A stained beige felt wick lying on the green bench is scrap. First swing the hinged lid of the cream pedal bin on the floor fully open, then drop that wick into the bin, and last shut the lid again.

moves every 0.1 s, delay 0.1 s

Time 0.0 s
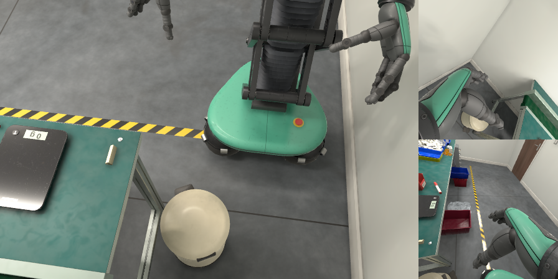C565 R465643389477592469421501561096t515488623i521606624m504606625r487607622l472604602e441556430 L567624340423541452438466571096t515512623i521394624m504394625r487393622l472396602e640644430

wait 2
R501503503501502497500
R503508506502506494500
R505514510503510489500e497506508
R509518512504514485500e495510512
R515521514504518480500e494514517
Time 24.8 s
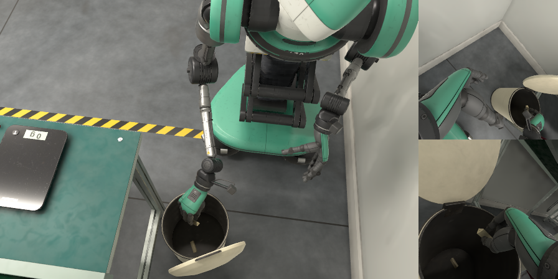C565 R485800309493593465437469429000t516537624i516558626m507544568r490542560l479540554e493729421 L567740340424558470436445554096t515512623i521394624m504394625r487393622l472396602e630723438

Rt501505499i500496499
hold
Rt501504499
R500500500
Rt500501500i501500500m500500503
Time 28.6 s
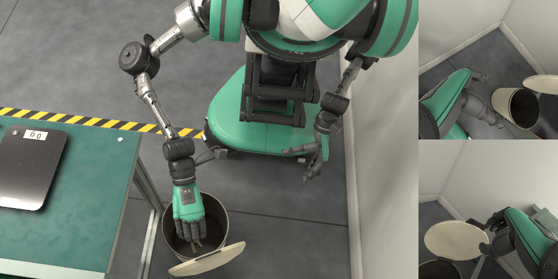C565 R494723284507594466520465408035t515521624i521572626m504572625r488572622l473575609e451698396 L567740340425558470436445554096t515512623i521394624m504394625r487393622l472396602e630723438

R512523470499500500500
R508528482
R505528489
R502525494
R501520497
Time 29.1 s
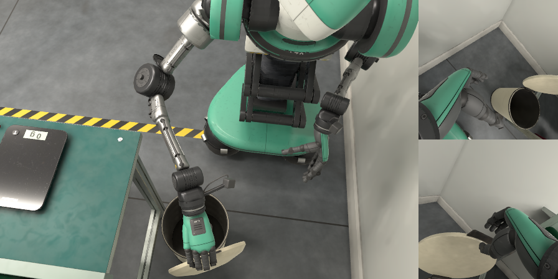C565 R499735272508594466521465409035t515521624i521572626m504572625r488572622l473575609e460704390 L567740340424558470436445554096t515512623i521394624m504394625r487393622l472396602e630723438

R501511499
hold
hold
hold
hold
R497499510499500500500
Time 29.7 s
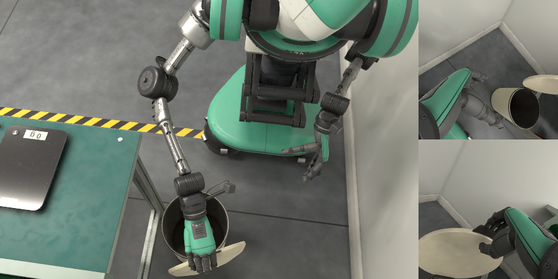C565 R500739272508594465520465409035t515521624i521572626m504572625r488572622l473575609e461705390 L567740340424558470436445554096t515512623i521394624m504394625r487393622l472396602e630723438

R493499521497501499500
R487501535494502498500
R484504544493502498500t500497500i500503500m500502500r500503500l500503500
R481509551492502498500t500496500i500504500m500504500r500504500l500504500
R480514554491503498500t500498500i500502500m500502500r500503500l500502500
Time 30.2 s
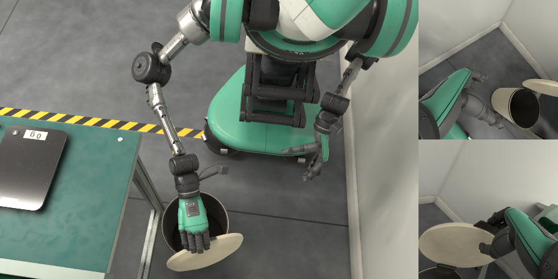C565 R493740289509589456517455412039t515520624i521574626m504574625r487576622l473577609e452705410 L567740340424558470436445554096t515512623i521394624m504394625r487393622l472396602e630723438

R480520554490503498500t500496500i500504500m500504500r500504500l500504500
R481526552490503498500t500498500i500502500m500502500l500502500
R482532548490503498500t500495500i500505500m500505500r500504500l500504500
R481538546490503499500t500498500i500502500m501503500r500501500l500501500
R482543542490503499500t500493500i500507500m500507500r500505500l500506500
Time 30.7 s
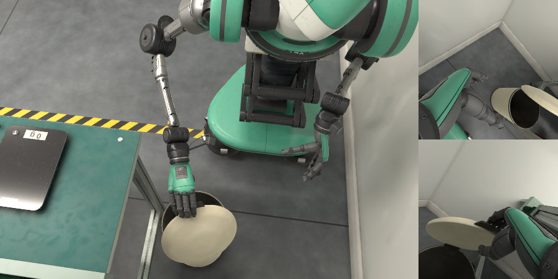C565 R483752313509580440511440421050t515515624i521579626m504580626r487580622l473581610e459710441 L567740340424558470436445554096t515512623i521394624m504394625r487393622l472396602e630723438

R483547539491503499500t500498500i500503500m500501500r500501500l500502500
R486551534491503499500t500494500i500506500m500505500r500506500l501504500
R488554529490503499500t500498500i500501500m500501500r500502500l500502500
R490554523490503499500t500494500i500504500m500506500r500505500l500505499
R493552518492503500500m500504500
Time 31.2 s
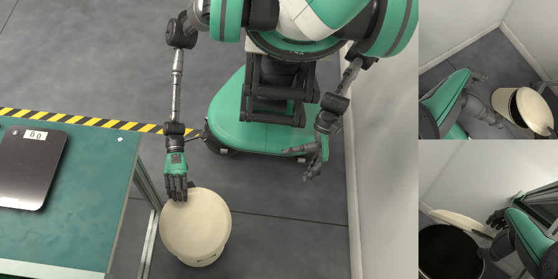C565 R476775328507569428507428431060t515510624i521585626m504584626r487585622l473586610e474716451 L567740340424558470436445554096t515512623i521394624m504394625r487393622l472396602e630723438

R496543512494503500500r500503500l500503499
R498532507495502500500l500502500
R498520503497501500500t501500500
R499511501
R500506500500500500500
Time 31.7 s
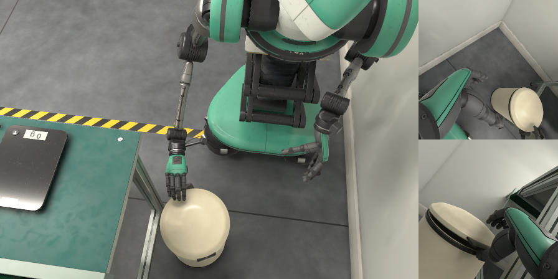C565 R474792333505562422504422438067t515505624i521587626m504588626r487588622l472591609e484724443 L567740340424558470436445554096t515512623i521394624m504394625r487393622l472396602e630723438

R500504500499500500500
R500504500
R500504500
R500503500t500502500
R500503500
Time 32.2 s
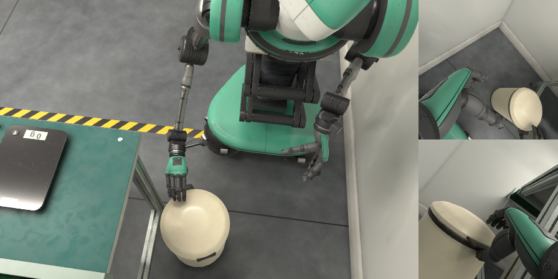C565 R475795333505562421504421439068t515505624i521587626m504588626r487588622l472590609e484725440 L567740340424558470436445554096t515512623i521394624m504394625r487393622l472396602e630723438

R500505500
R500506500
R500504500
hold
Rt500499500
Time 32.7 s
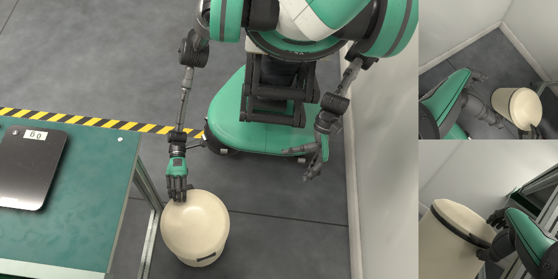C565 R475797333505562421504421438067t515506624i521587626m504588626r487588622l472590609e485725438 L567740340424558470436445554096t515512623i521394624m504394625r487393622l472396602e630723438

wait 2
R497498509t500494500i500506500m500505500r500506500l500505498
R493495519500501500500t500491500i500510500m500509500r500509500l500507497
R492482524503503499500l500507497
R493468521507506499500
R496460512511510499500
R500460504513513499500
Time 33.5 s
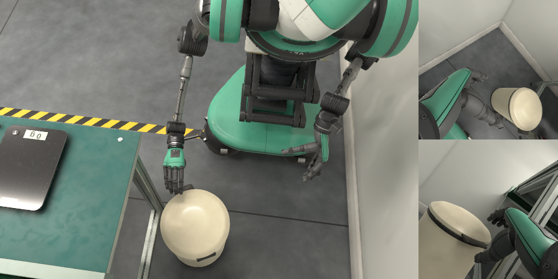C565 R471788341501567426500426433085t515497624i521597626m504596626r487597622l473596606e484718455 L567740340424558470436445554096t515512623i521394624m504394625r487393622l472396602e630723438

R502460498514514498500
R502462496514513498500
R502464495513512498500
R502468495511511499500
R501474496508508499500
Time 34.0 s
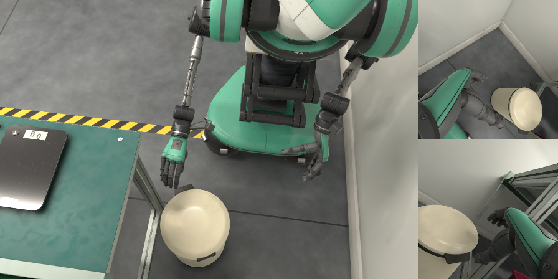C565 R471770341489583445481444419085t515497624i521597626m504597626r487597622l473596606e497716465 L567740340424558470436445554096t515512623i521394624m504394625r487393622l472396602e630723438

R501482498506505499500
R500490499503503500500
hold
hold
hold
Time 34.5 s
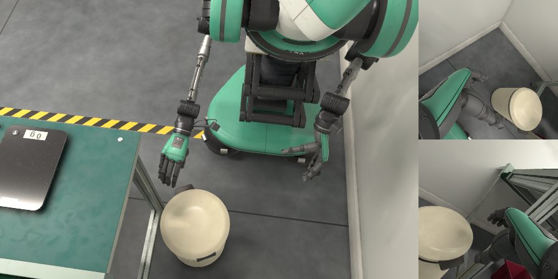C565 R472764341486587452475450417085t515497624i521597626m504597626r487597622l473596606e501716465 L567740340424558470436445554096t515512623i521394624m504394625r487393622l472396602e630723438

hold
hold
hold
hold
hold
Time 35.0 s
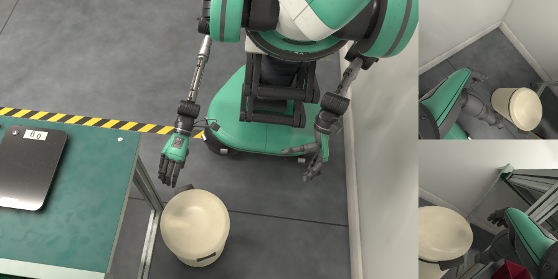C565 R472764341486586452475450417085t515497624i521597626m504597626r487597622l473596606e501716465 L567740340424558470436445554096t515512623i521394624m504394625r487393622l472396602e630723438

hold
hold
hold
hold
hold
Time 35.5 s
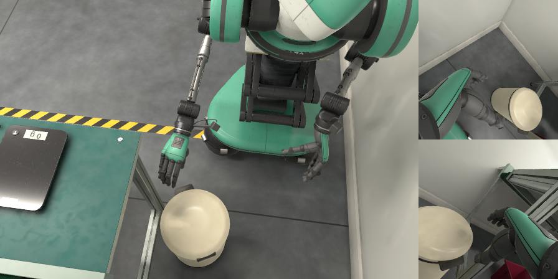C565 R472764341486586452475450417085t515497624i521597626m504597626r487597622l473596606e501716465 L567740340424558470436445554096t515512623i521394624m504394625r487393622l472396602e630723438

done
